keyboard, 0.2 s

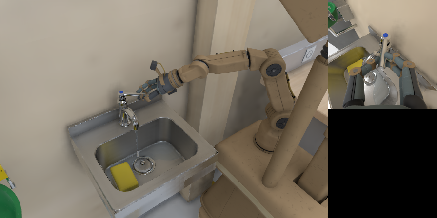R -69 583 729, -84 54 4, 5 0 100, 5, tips 0 -11 121, 10 11 122, -10 7 120. Camera 852, 1 66 75, 100 -2 0

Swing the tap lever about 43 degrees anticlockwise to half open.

> d1 r1 x1 thumb 0 -8 3 index 0 7 1 middle 0 2 0
